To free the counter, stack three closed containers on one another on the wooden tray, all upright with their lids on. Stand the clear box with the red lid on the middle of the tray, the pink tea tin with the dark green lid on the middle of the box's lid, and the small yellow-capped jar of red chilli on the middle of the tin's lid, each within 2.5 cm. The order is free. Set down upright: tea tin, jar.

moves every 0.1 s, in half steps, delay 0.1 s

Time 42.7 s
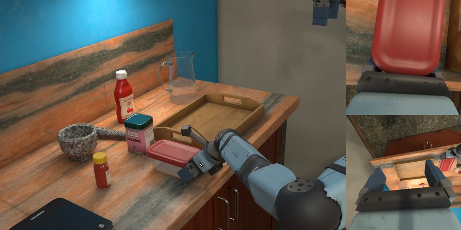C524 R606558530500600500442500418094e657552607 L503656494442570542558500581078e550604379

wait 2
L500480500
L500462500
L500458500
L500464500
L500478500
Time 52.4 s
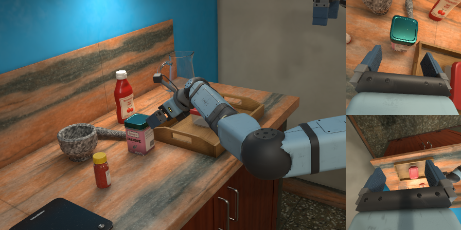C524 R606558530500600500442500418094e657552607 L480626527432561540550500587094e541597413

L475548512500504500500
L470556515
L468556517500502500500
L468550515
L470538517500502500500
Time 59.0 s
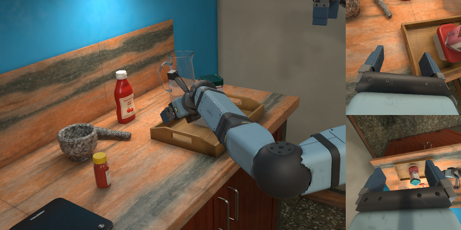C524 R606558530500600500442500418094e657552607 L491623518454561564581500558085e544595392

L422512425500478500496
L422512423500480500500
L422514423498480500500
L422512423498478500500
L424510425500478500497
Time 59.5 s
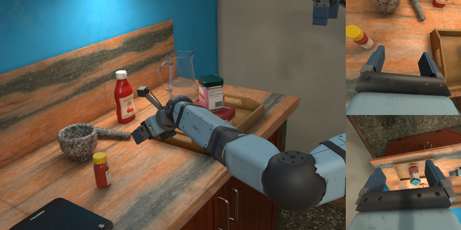C524 R606558530500600500442500418094e657552607 L471626499443562555570500572081e546595386

L428510426500478500500
L433512431500480500500
L450508451500486500500
L469504470500490500500
L486500486e500496500
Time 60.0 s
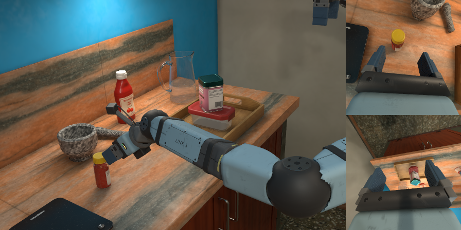C524 R606558530500600500442500418094e657552607 L452629480435562544555500583078e547595384

L493500493e500494500
Le500498500
hold
hold
hold
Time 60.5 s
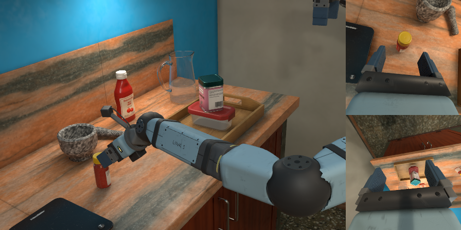C524 R606558530500600500442500418094e657552607 L450629478434562542553500585078e547595384

hold
L493520505
L484542513
L474560518
L469566521
L465558523
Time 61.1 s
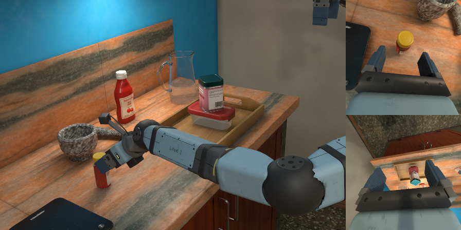C524 R606558530500600500442500418094e657552607 L447637480434562542554500584078e546598388

L465544523
L472530518
L480518513500500502460
L489508508500500502460
L494504503500500500460
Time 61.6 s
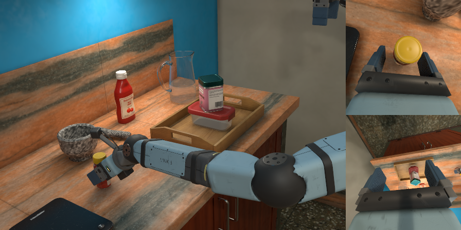C524 R606558530500600500442500418094e657552607 L439648486434562542554500584072e543604401

L498502500500500500476
hold
hold
hold
hold
L500480500
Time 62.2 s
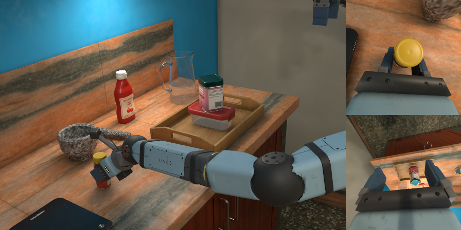C524 R607558530500600500442500418094e657552607 L438649486433561542554500584042e543604402

L503458504e497474492
L514432514500502500500
L529418528500504500500
L540416540500508500500
L548422549500510500500
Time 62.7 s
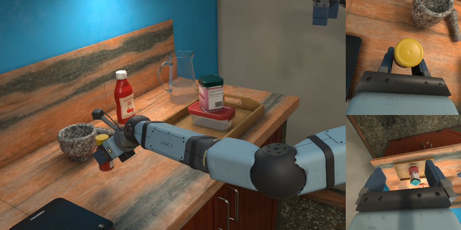C524 R606558530500600500442500418094e657552607 L444631492435562544556500583042e543596399

L555430556500510500500
L558434560500512500500
L560440562500512500500
L562446563500510500500
L565452567500510500500e496476517
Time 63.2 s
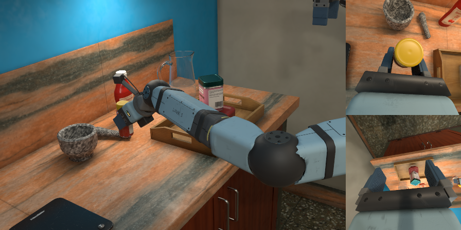C524 R606558530500600500442500418094e657552607 L458615506439562550564500577042e542591400

L567456569500510500500
L569460568500510500500
L569462570502510500500
L569464568500510500500
L569464570500510500500
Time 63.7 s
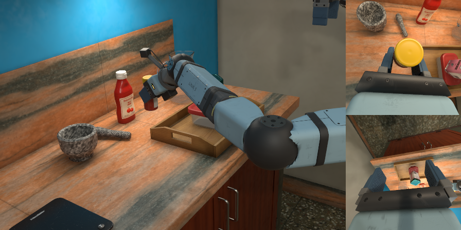C524 R606558530500600500442500418094e657552607 L477604525444561556570500571042e541587407

L569464570500510500500
L571464570500510500500e497480547
L571466570500510500500e499478547
L569468570500510500500e500482553
L572474572502510500500e502486552
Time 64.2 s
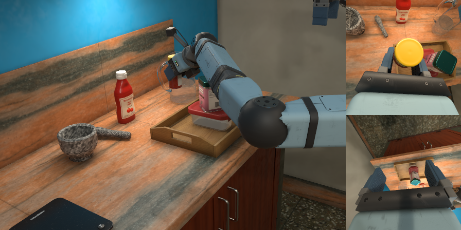C524 R606558530500600500442500418094e657552607 L496595545449562560577500564042e540582419

L574480572502510500500e503486558
L574492572500510500500e505492560
L574498574500510500500e507494562
L569508570500510500500
L562512561500510500500
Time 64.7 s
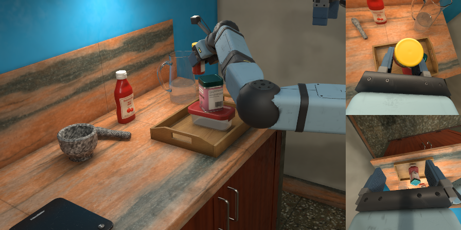C524 R606558530500600500442500418094e657552607 L516592565455561565583500557042e541579435

L547512545500508500500
L533508529
L516504514
L505502503
hold
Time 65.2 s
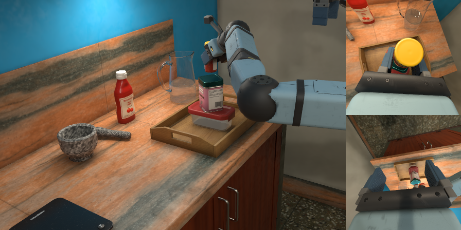C524 R606558530500600500442500418094e657552607 L526594574458562567585500553042e543580444

hold
L500514500
L500528500
L500530500
L500522500
L502512500
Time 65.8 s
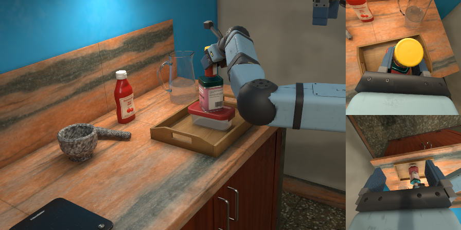C524 R606558530500600500442500418094e657552607 L526600574458562567585500553042e543583444

hold
hold
hold
L498502500500500500531
hold
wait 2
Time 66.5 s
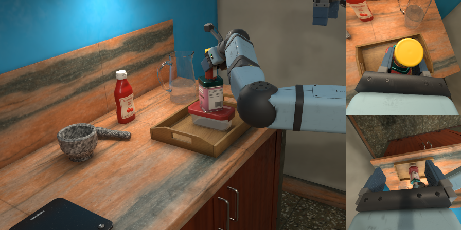C524 R607558530500600500442500418094e657552607 L526600574458561567585500553043e543583444

hold
L502498500
hold
hold
hold
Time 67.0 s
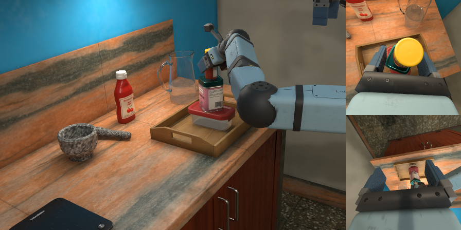C524 R606558530500600500442500418094e657552607 L526601574458561567585500553073e543583444

L508488487
L518472469
L527456453
L534446444
L538438442
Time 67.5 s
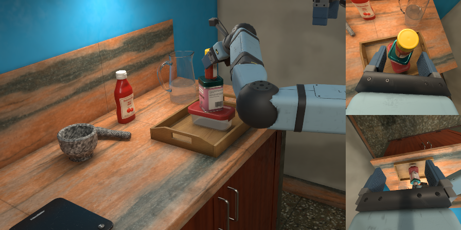C524 R606558530500600500442500418094e657552607 L531593567458561567585500553073e542581438

L536432442
L534430444e499460456
L533436449e502458459
L525450462e502472471
L516466475
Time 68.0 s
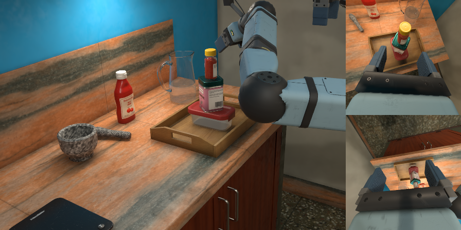C524 R607558530500600500442500418094e657552607 L540576551458561567585500553073e541571426

L506484489
hold
L500500500
hold
hold
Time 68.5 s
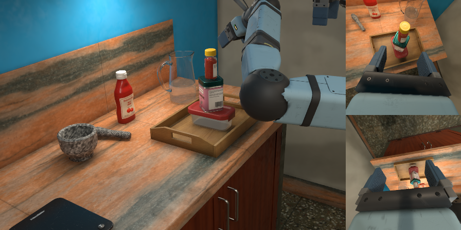C524 R606558530500600500442500418094e657552607 L541572549458561567585500553073e541569423

hold
hold
hold
hold
hold
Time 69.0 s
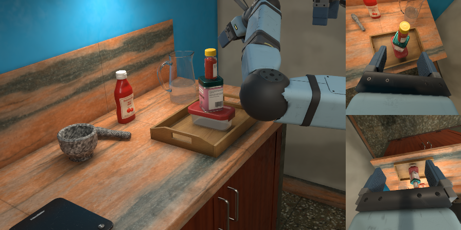C524 R606558530500600500442500418094e657552607 L541572549458561567585500553073e541569423

done
